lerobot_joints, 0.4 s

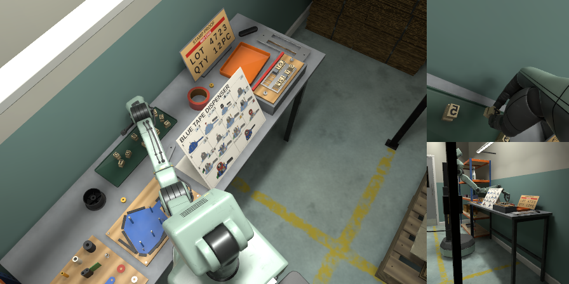R joints 17 41 65 -4 -65 -13, 815 -234 922, 1 -21 -98, 99 -14 4, 2, tips 19 41 148, 21 72 150, 8 53 79, -13 49 71. Torso joints 651. Base. Camera -93 104 2296, 39 -31 -87, -65 -76 -2
{"j1.pos": 17.1, "j2.pos": 41.5, "j3.pos": 64.7, "j4.pos": -4.1, "j5.pos": -65.3, "j6.pos": -12.6, "grip.pos": 2, "thumb_x.pos": 19.0, "thumb_y.pos": 40.7, "thumb_z.pos": 148.3, "index_x.pos": 21.2, "index_y.pos": 71.9, "index_z.pos": 149.9, "middle_x.pos": 8.4, "middle_y.pos": 52.5, "middle_z.pos": 79.3, "ring_x.pos": -13.3, "ring_y.pos": 49.4, "ring_z.pos": 70.9, "t1.pos": 650.6, "forward.pos": 0.0, "left.pos": 0.0, "turn_left.pos": 0.0}

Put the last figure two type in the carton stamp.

{"j1.pos": 17.9, "j2.pos": 37.6, "j3.pos": 72.0, "j4.pos": 19.8, "j5.pos": -72.9, "j6.pos": -46.6, "grip.pos": 0, "thumb_x.pos": 20.3, "thumb_y.pos": 53.7, "thumb_z.pos": 144.4, "index_x.pos": 23.0, "index_y.pos": 60.1, "index_z.pos": 146.0, "middle_x.pos": 8.4, "middle_y.pos": 53.5, "middle_z.pos": 76.3, "ring_x.pos": -13.3, "ring_y.pos": 50.4, "ring_z.pos": 67.9, "t1.pos": 650.6, "forward.pos": 0.0, "left.pos": 0.0, "turn_left.pos": 0.0}
